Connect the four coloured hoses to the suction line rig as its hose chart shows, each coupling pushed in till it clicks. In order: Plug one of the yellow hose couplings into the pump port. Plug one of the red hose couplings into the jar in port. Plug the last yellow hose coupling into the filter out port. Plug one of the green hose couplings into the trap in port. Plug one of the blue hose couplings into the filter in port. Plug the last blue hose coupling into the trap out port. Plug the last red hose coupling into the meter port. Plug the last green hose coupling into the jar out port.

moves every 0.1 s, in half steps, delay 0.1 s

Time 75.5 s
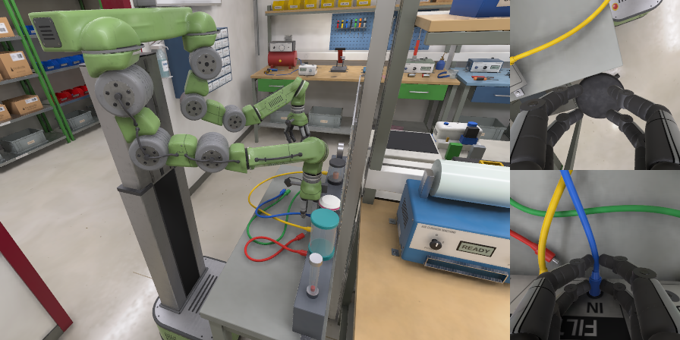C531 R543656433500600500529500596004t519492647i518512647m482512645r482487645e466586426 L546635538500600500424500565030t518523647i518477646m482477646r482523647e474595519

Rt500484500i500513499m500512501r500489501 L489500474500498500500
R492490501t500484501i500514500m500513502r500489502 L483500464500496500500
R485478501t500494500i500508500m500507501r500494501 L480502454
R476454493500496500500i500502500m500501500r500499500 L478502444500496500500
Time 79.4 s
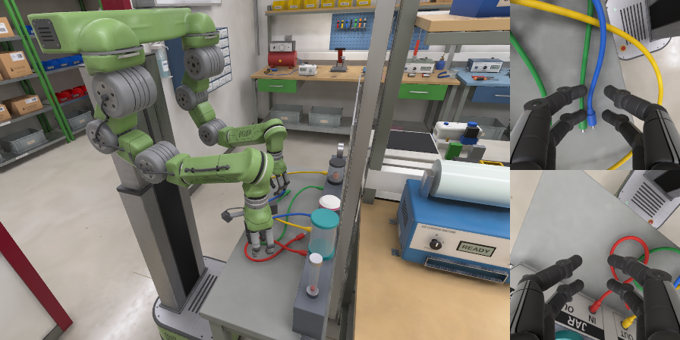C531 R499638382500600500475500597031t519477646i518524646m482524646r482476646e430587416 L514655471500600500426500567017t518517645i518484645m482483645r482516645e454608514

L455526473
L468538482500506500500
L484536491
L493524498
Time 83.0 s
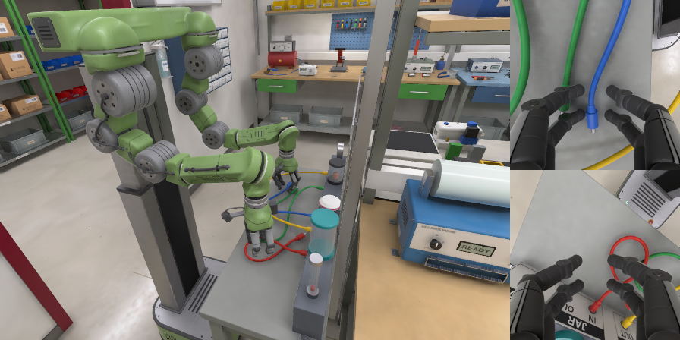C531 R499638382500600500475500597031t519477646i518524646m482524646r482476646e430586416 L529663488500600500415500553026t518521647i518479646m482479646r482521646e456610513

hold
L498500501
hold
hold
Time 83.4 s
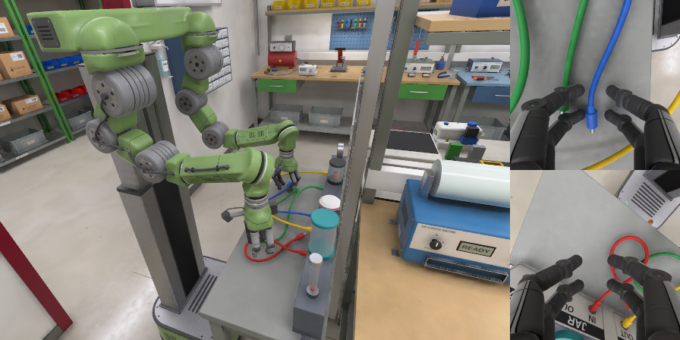C531 R499637382500600500475500597031t519477646i518524646m482524646r482476646e430586416 L529663489500600500415500552026t518521647i518479646m482479646r482521646e456610513

hold
L500502500t500498500i500502500m500502500r500498500
L502504499t500492497i500510497m500510497r500490497
Lt500487495i500518493m500518493r500482493
Lt500502501i500498501m500498501r500501501
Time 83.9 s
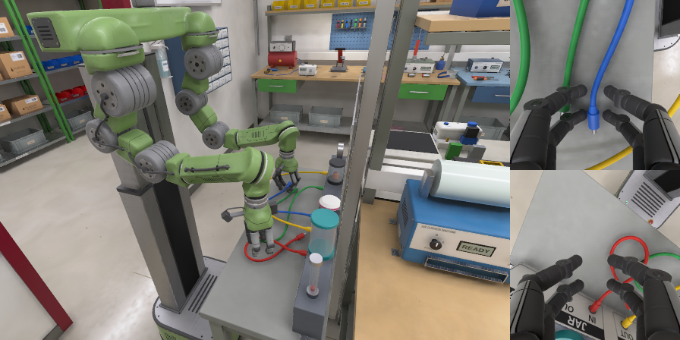C531 R499637382500600500475500597031t519477646i518524646m482524646r482476646e430586416 L529664488500600500415500552015t518516645i518485645m482485645r482516645e457610513

Lm500493503r500506503
Li500490504m500493503r500507503
Lt500504501i500496501m500494502
Lr500504501
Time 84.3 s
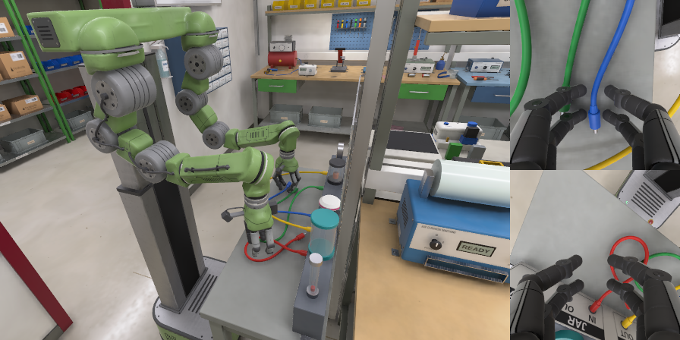C531 R499637382500600500475500597031t519477646i518524646m482524646r482476646e430586416 L529664488500600500415500552022t518519647i518481647m482481647r482519647e457610513

Lt500501500
Lt500499500r500503501
Lt500498500i500501501m500499501r500501501
Lt500494500i500504500m500505500r500495500
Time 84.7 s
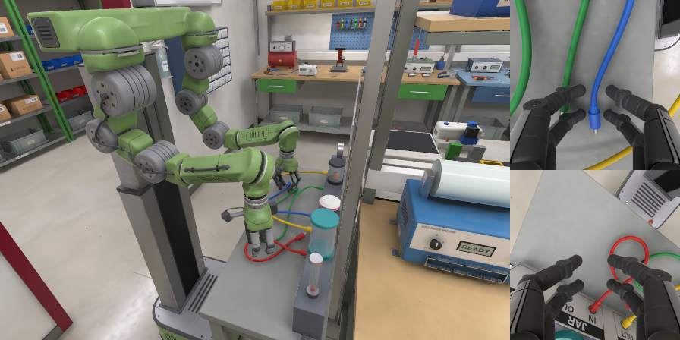C531 R499638382500600500475500597031t519477646i518524646m482524646r482476646e430586416 L530664488500600500415500552023t518520647i518480647m482480647r482520647e457610513

Li500505500
Lt500494500i500506500m500506500r500494500
Lt500494500i500505500m500506500r500494500
Lt500494500i500505500m500506500r500494500
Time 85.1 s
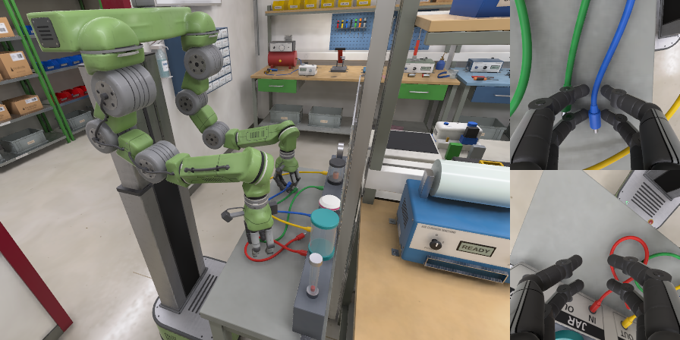C531 R499637382500600500475500597031t519477646i518524646m482524646r482476646e430586416 L530663488500600500415500552010t518512647i518487647m482485647r482515647e457610513

Lt500494500i500505500m500501500r500499500
Lt500494500i500506500m500501499r500500499
Lt500493499i500507499
Lt500492499i500508499
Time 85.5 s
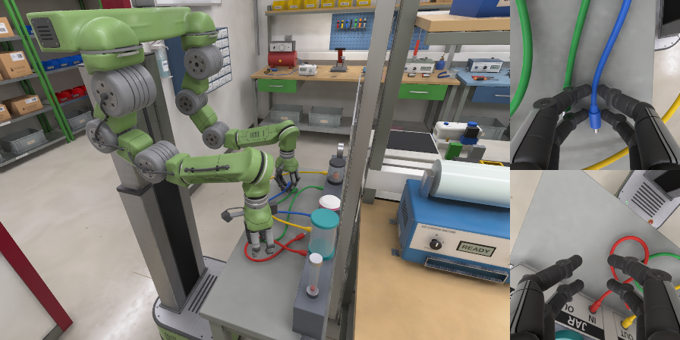C531 R499637382500600500475500597031t519477646i518524646m482524646r482476646e430586416 L530663488500600500415500552005t519509648i518488648m482485647r482516647e457610513

Lt500486493i500519491m500518493r500482493
Lt500471482i500539474m500538477r500461478
Lt500460469i500552454m500551459r500449459
R500494506500498500500 L498498501t500459467i500553451m500552455r500448456
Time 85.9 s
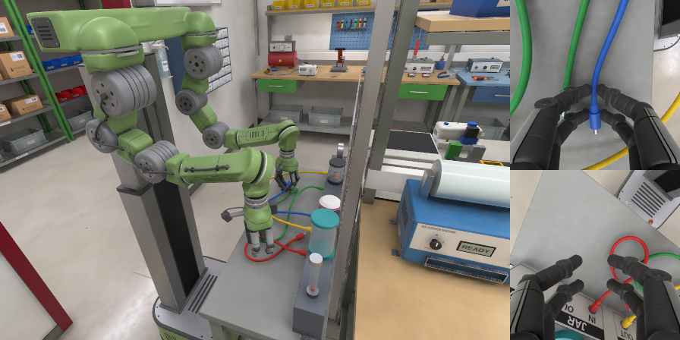C531 R499637382500600500475500597031t519477646i518524646m482524646r482476646e430586416 L530663488500600500415500552003t519508648i518489648m482487646r482513646e457610513

R503488514500494500500e503504501 L497486499m500552456r500449457
R508476529500486500500e505504502 L500470494500508500500e502500499
R514464546500478500500e510502503 L503458484500520500500
R520464563500472500500e513504506 L505456477500536500500e513490495
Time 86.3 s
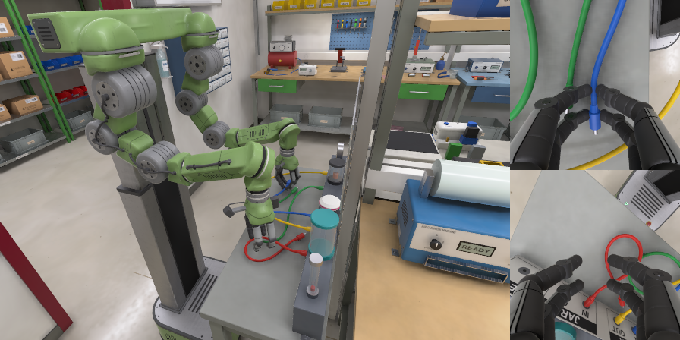C531 R500634386500600500469500595031t519477646i518524646m482524646r482476646e430587416 L530660487500600500417500555003t519508647i518489648m482487646r482513646e457610513

R527474577500468500500e517512507 L507464472500548500500
R526488575501468502500e520516508 L508474468500554500500
R523494566502474499500e517512507 L512478462500556500500
R515500548502482499500e513510506 L513486459500558500500t500460468
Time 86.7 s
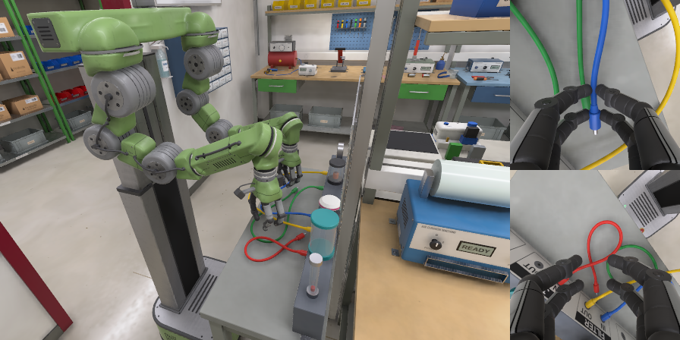C531 R506630402500600499447500585031t519477646i518524646m482524646r482476646e434589418 L532653480500600500444500583003t519508647i518489648m482487646r482513646e463606510

R509500531502488499500 L516492461500558500500
R503498516 L516498461500556500500
L518504462498556501500
L519508464498556501500
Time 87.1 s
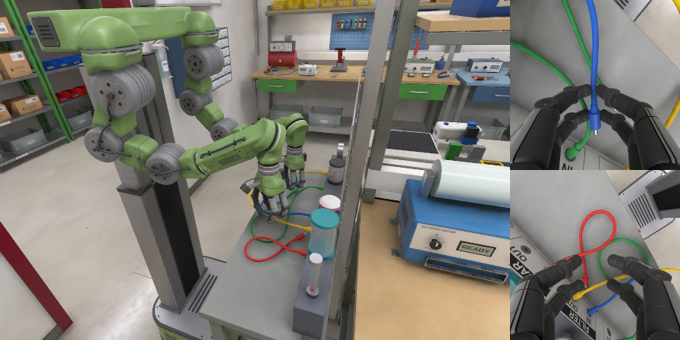C531 R507630407500600500443500582031t519477646i518524646m482524646r482476646e435590419 L536652472499600500482500598003t519508647i518489648m482487646r482513646e469604506

L520512466499556498500
L521512469499554498500
L520510474500548500500
L520506478498540501500
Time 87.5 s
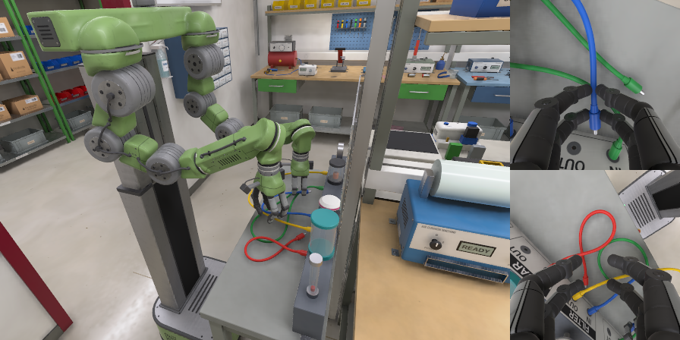C531 R507630407500600500443500582031t519477646i518524646m482524646r482476646e435590419 L540655465499600500519500598003t519508647i518489648m482487646r482513646e474603503

L521506480497532499500
L519504487499520498500
L516502490
L509498495500502500500
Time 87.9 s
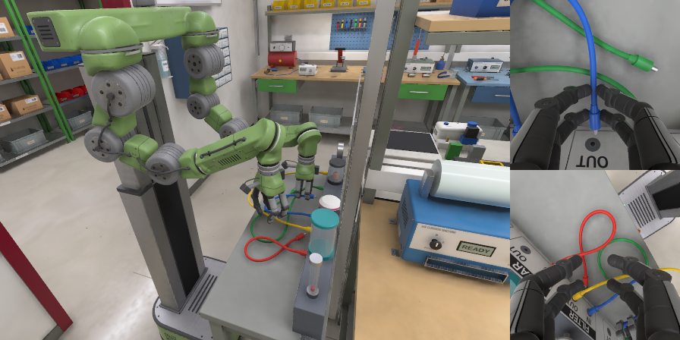C531 R507630406500600500443500582031t519477646i518524646m482524646r482476646e435590419 L544656462499600500535500594003t519508647i518489648m482487646r482513646e478602500

hold
hold
L499500503499500498500
hold
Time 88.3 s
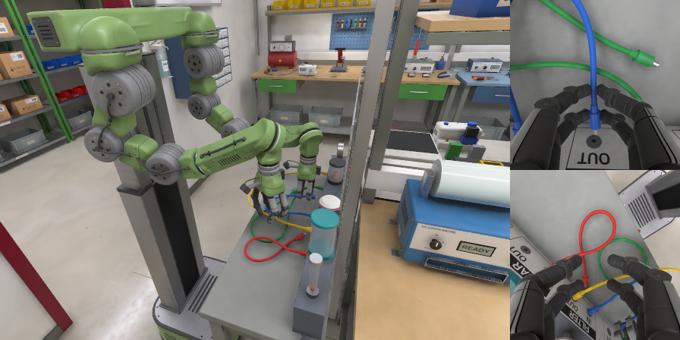C531 R507630406500600500443500582031t519477646i518524646m482524646r482476646e435590419 L545656462499600500535500594003t519508647i518489648m482487646r482513646e479602500

hold
L502498499500506500500
L508500499500514500500
L512500498500514500500
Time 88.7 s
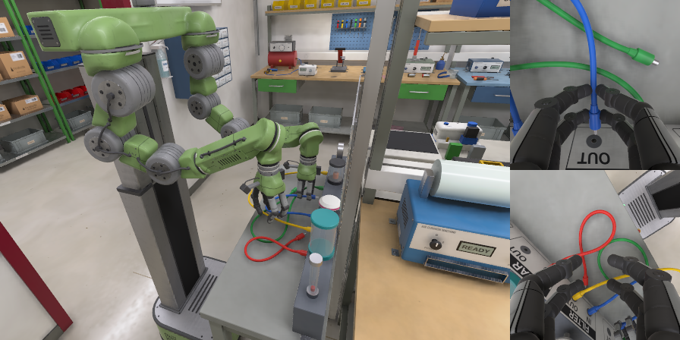C531 R507630407500600500443500582031t519477646i518524646m482524646r482476646e435590419 L546656462500600500539500592003t519508647i518489648m482487646r482513646e479602500

L512500498
L511498496
L511498496
L513498495
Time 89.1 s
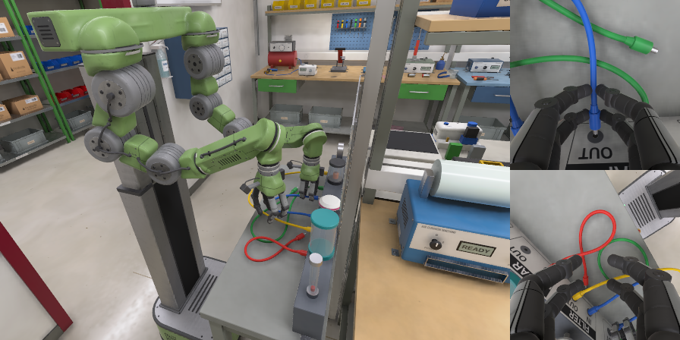C531 R507630406500600500443500582031t519477646i518524646m482524646r482476646e435590419 L549656461500600500542500591003t519508647i518489648m482487646r482513646e481601499

L511500496
L509498497
hold
hold
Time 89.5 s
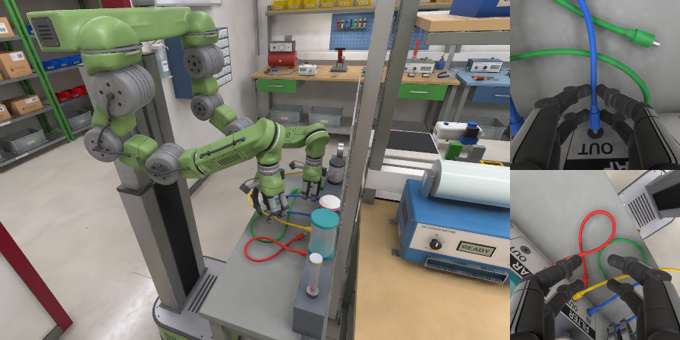C531 R507630407500600500443500582031t519477646i518524646m482524646r482476646e435590419 L550656460499600500542500591003t519508647i518489648m482487646r482513646e483601498

hold
L509496497
L515494495
L517494494
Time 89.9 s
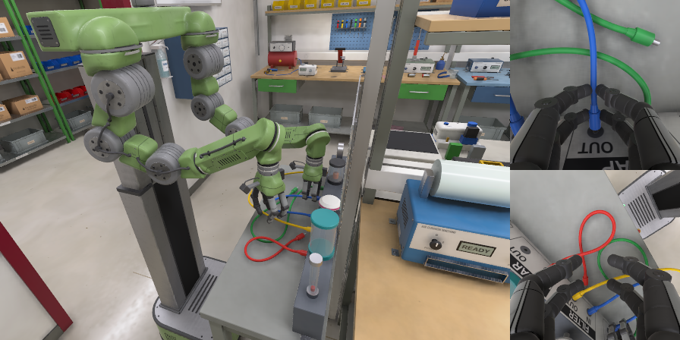C531 R507630407500600500443500582031t519477646i518524646m482524646r482476646e435590419 L551656460499600500542500591003t519508647i518489648m482487646r482513646e484601497

L520492495
L523492494
L526492491
L521496493
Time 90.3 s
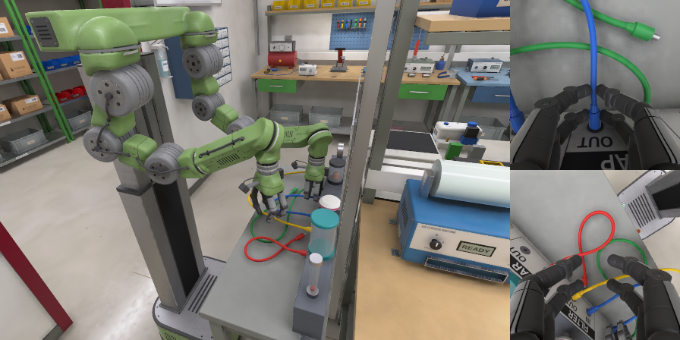C531 R507629407500600500443500582031t519477646i518524646m482524646r482476646e435590419 L552656459499600500542501591003t519508647i518489648m482487646r482513646e486600496

hold
hold
hold
L512496498
L504498501
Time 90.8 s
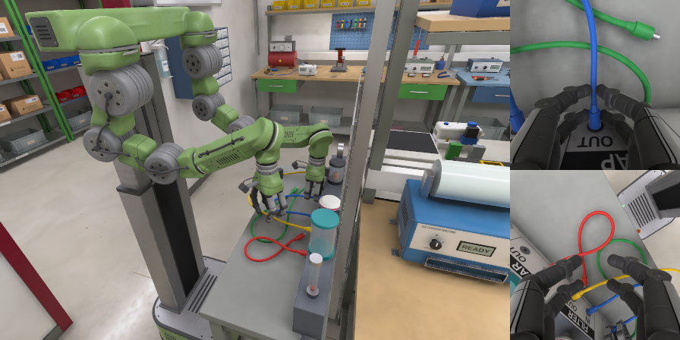C531 R507629407500600500443500582031t519477646i518524646m482524646r482476646e435590419 L552656459498600500542501591003t519508647i518489648m482487646r482513646e487600496

L498498501
L494500502
hold
hold
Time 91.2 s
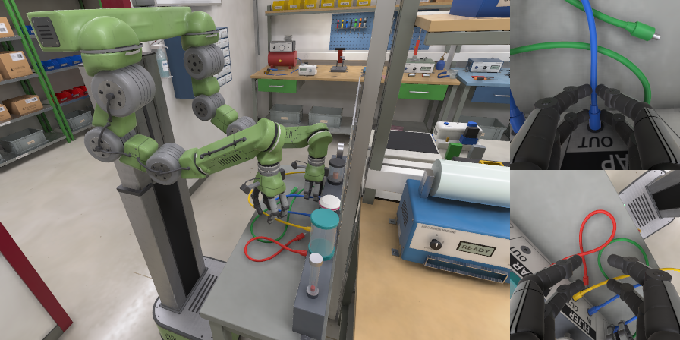C531 R508630406500600500443500582031t519477646i518524646m482524646r482476646e435590419 L552656459499600500542500591003t519508647i518489648m482487646r482513646e485600497

hold
R495504498500502500500t500503500i500496500m500496500r500504500 Lt500463472i500550458m500548462r500453463
R494510494500508500500t500510497i500487496m500486496r500514496 L498500501t500482487i500530480m500529482r500471483
R489518487500516500500t500501500i500499500m500499500r500501500 Lt500506497i500500496m500501497r500499498
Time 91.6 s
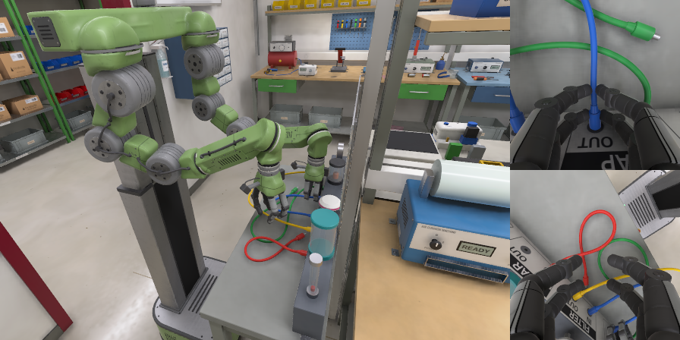C531 R507630406500600500443500582030t519477646i518523646m482523646r482477646e435590419 L552656460500600500542500591003t519508647i518489648m482487646r482513646e485600497

R485524480500526500500t500504499i500495499m500494499r500506499 L498498501t500515499i500488499m500490500r500510500
R481534475500532500500t500497502i500503502m500504502r500496502 L495488504t500516501i500485501m500489501r500511501
R480538473500538500500 L490474508m500489501r500511501
R477540472498540501500 L488450515t500503501i500495501m500496501r500504501
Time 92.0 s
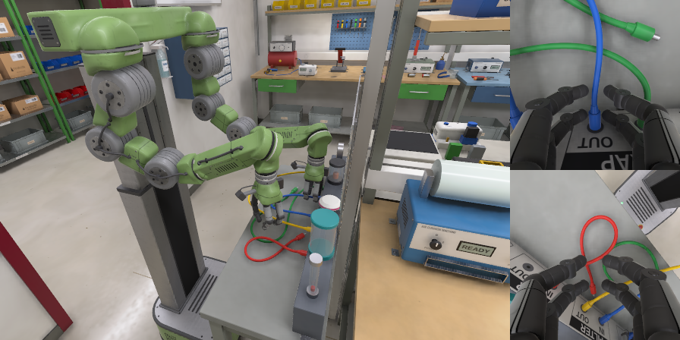C531 R505635402500600501458499591019t519482646i518517645m482516645r482484645e433594418 L552655460500600500542500591024t519521646i518481646m482480646r482520646e485600497

R477538472498540501500 L490428525t500499500
R477540472499540498500m500501500 L497412539i500501500m500502500r500499500
R480542473499538498500 L500408555r500499500
R481548477498528501500 L503420575
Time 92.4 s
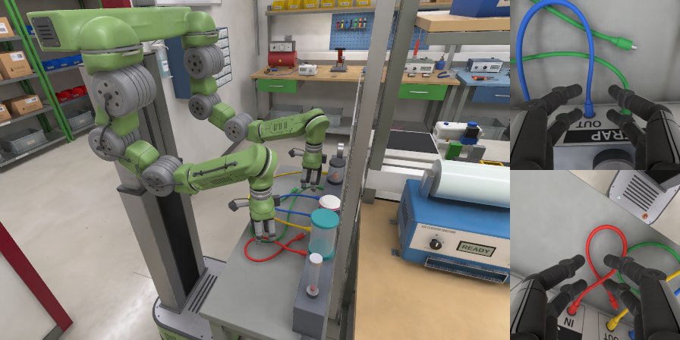C531 R501644396500600500485500599023t519480647i518519646m482519647r482481647e429601418 L550642465500600500542500591032t519524647i518476647m482476647r482524647e483596499

R485552482498516501500 L503442594
R491556493 L504468609
R496554501 L504488615
R499546504 L503498618
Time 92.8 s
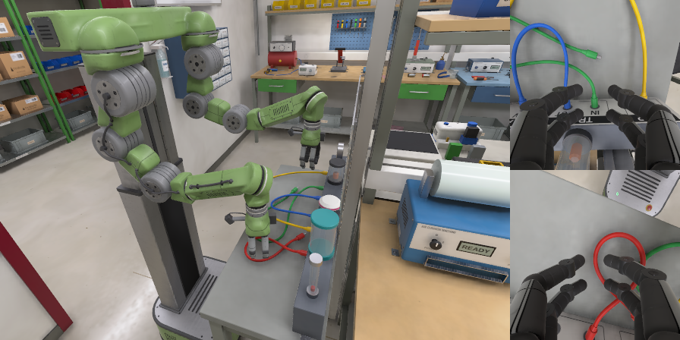C531 R498654393500600500499500600023t519480647i518519646m482520646r482481647e427606419 L551630482500600499542501591031t519524647i518476647m482477647r482524647e481590505

R499538504 L503500618
R499526503 L503498618
R498516501 L502498616
R497508499 L502500614
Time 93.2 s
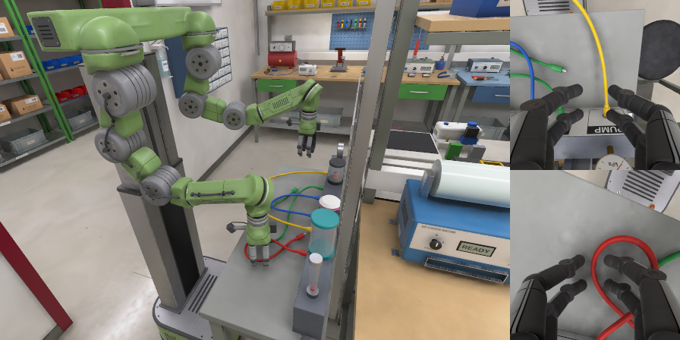C531 R498663393500600500499500600023t519480647i518519646m482520646r482481647e426609419 L552630506500600499542501591031t519524647i518476647m482477647r482524647e478589512

L502500609
R498500501 L503498594
L501498576
L500498549
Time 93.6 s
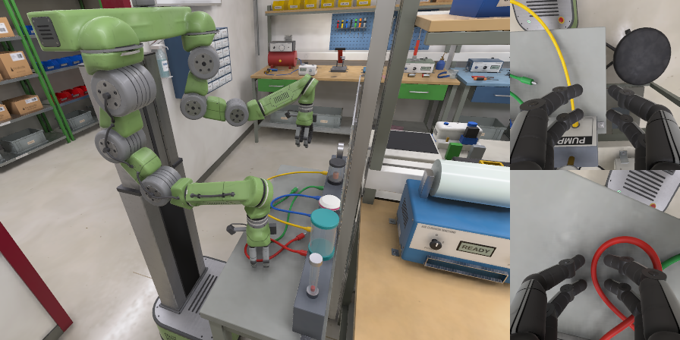C531 R498664393500600499498501600023t519480647i518519646m482520646r482481647e426609419 L553630528500600499542501591031t519524647i518477647m482477647r482524647e480588518

L500500530
L498498513
Rt499500499
hold
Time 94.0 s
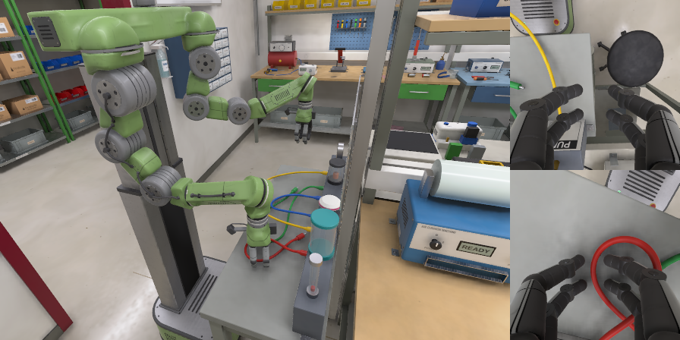C531 R498664393500600499499501600023t519480647i518519646m482520646r482481647e426609419 L553630536500600499542501591031t519524647i518477647m482477647r482524647e481587520

hold
Rr500499500
hold
Rt501500501m500501501
L497498499
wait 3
Rt500506499i500496500m500495500r500505500
Rt500506500 L497498499
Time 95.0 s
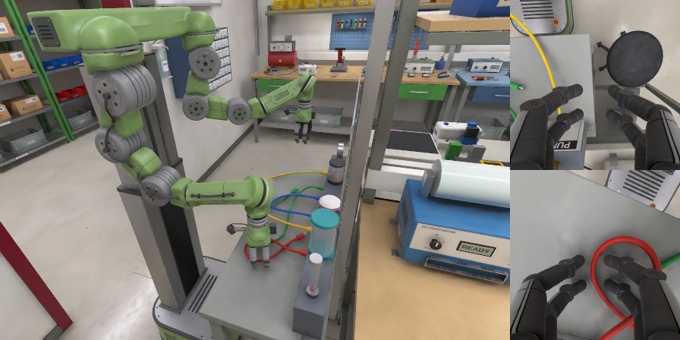C531 R498664393500600500499500600023t519480647i518519646m482519647r482480646e426609419 L553630536500600500542500591031t519524647i518477647m482477647r482524647e481587520

Rt500505500i500496500m500494500r500505500
Rt500505500i500496500m500495500r500505500
Ri500496500m500495500r500505500
Rt500501500i500499500m500499500r500501500
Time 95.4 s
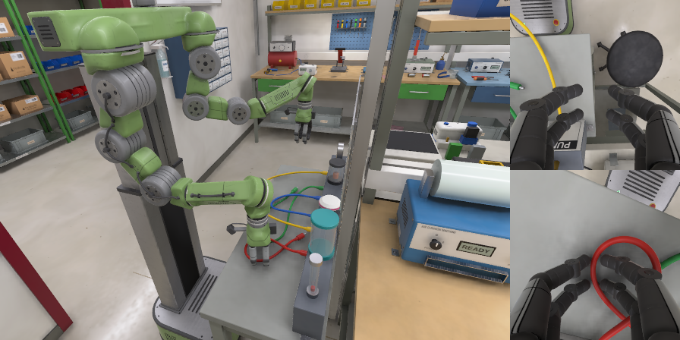C531 R498664393500600500498500600010t519488647i518514646m482513647r482486647e426609419 L553630535500600500542500591031t519524647i518477647m482477647r482524647e481587520

Rt500507497i500490496m500489496r500510496
Rt500514494i500481492m500480491r500519491
R494498502500504500500t500515493i500479490m500479489r500521489
R489494504500506500500i500482491m500481490r500520490
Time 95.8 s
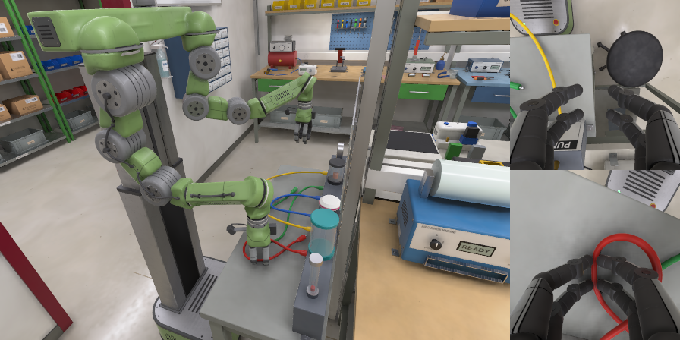C531 R498664393500600500499500600002t519491646i518509645m482509646r482490645e426609419 L553630535500600500542500591031t519524647i518477647m482477647r482524647e481587520

R479492507500514500500t500512495i500484493m500483492r500517492
R469492509500526500500t500511495i500486494m500485493r500515493
R462496511500538500500t500510496i500487495m500486494r500514494
R460498512500548500500t500508496i500489495m500488495r500512495
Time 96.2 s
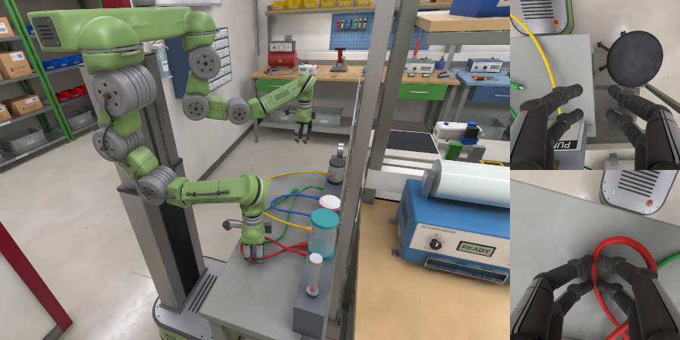C531 R494662395500600500512501599003t519491646i518510645m482509646r482490646e423609420 L553630535500600500542500591031t519524647i518477647m482477647r482524647e481587519

R462500511500556500500t500507497i500491496m500490496r500510496
R465500510500562500500t500506498i500493498m500492497r500508497
R471500508500566500500t500505498i500495498m500493497r500507497
R479498505500570500500t500504498i500496498m500494498r500506498
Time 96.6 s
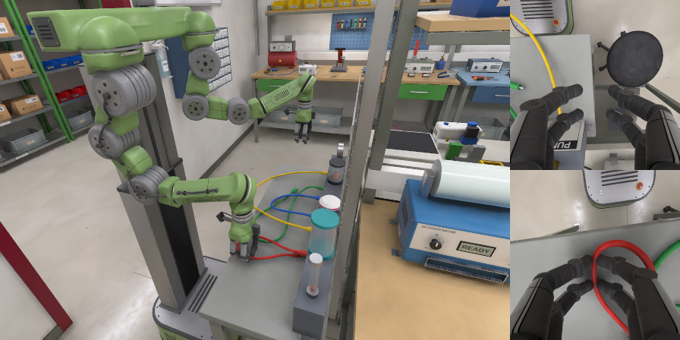C531 R487662397500600499551501586003t519491646i518510646m482509646r482490646e415611423 L553630535500600500542500591031t519524647i518477647m482477647r482524647e481587520

R485500501502572499500t500503499i500497499m500496499r500504499
R493500498500572500500i500498499m500497499r500503499
R499500496500570500500t500502499i500498500m500497499
R503498497500568500500i500499500m500498499r500502499
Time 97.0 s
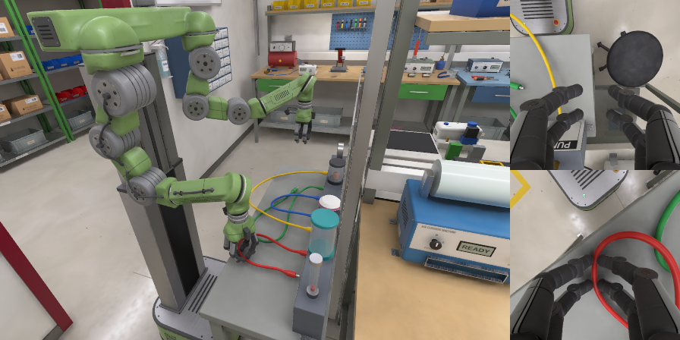C531 R484663397500600500586501551004t519491647i518511646m482510646r482490646e413612424 L553630535500600500542500591031t519524647i518477647m482477647r482524647e481587520

R508498493500566500500
R512500492500564500500t500501500r500501500
R512500492500560500500
R513500493500554500500m500498500
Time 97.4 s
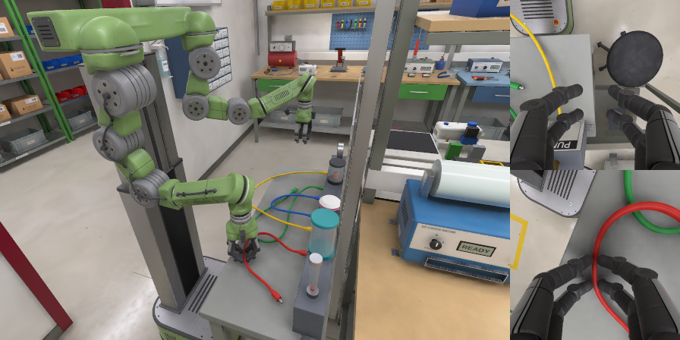C531 R486663396499600500600501507004t519490647i518510646m482510646r482490646e415614423 L553630535500600500542500591031t519524647i518477647m482477647r482524647e481587520

R511498494500544500500
R507498495499534498500
R503500497499522498500
R499500498500510500500
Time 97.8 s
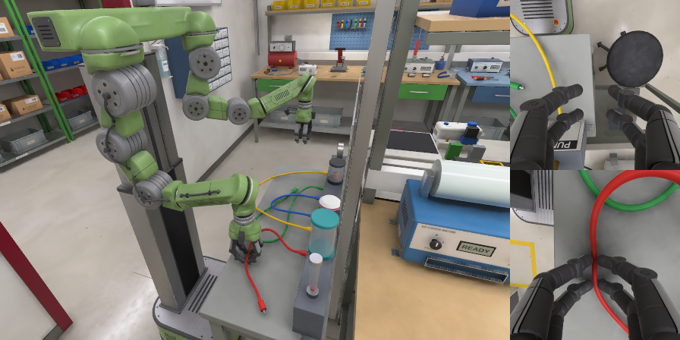C531 R489663395500600500597500478004t519490647i518510646m482510647r482490647e418615422 L553630535500600500542500591031t519524647i518477647m482477647r482524647e481587520

R499498498
hold
hold
hold
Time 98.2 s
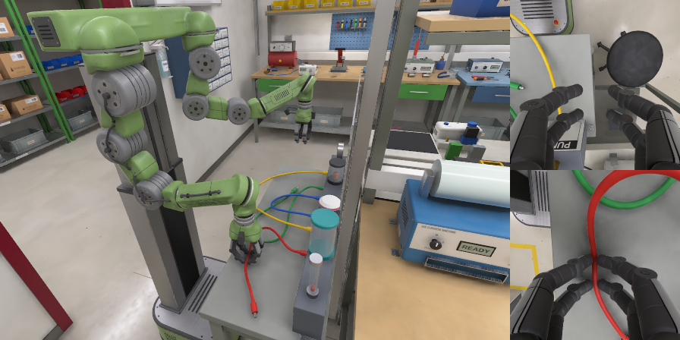C531 R489663395499600500597501475004t519490647i518510646m482510647r482490647e419615422 L553630535500600500542500591031t519524647i518477647m482477647r482524647e481587520

R498498501499498498500i500501500
R498500501501496497500t500498500i500504501m500502500r500497500
R499502503501490497500t500491500i500510501m500509500r500491500
R499502504500484500500t500487499i500513500m500513499r500487500
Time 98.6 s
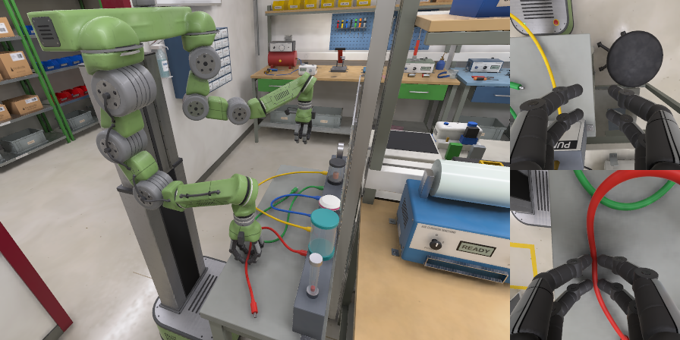C531 R489663395500600500597500477008t519488647i518512646m482511647r482488647e418615422 L553630535500600500542500591031t519524647i518477647m482477647r482524647e481587520

R500500506500474500500t500489499m500512499r500489500
R501500508500468500500i500506500
R501500508500464500500
R501498508500466500500
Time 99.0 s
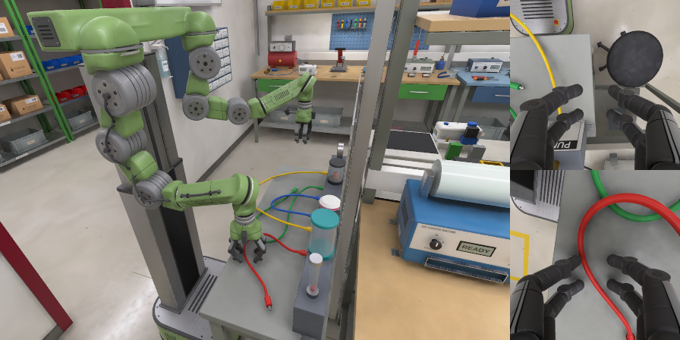C531 R489663396500600500600500496032t519475646i518524646m482524646r482476647e418615422 L553630535500600500542500591031t519524647i518477647m482477647r482524647e481587519

R499492504500474500500
R500484500500486500500
R502470495500488500500
R506460487500484500500
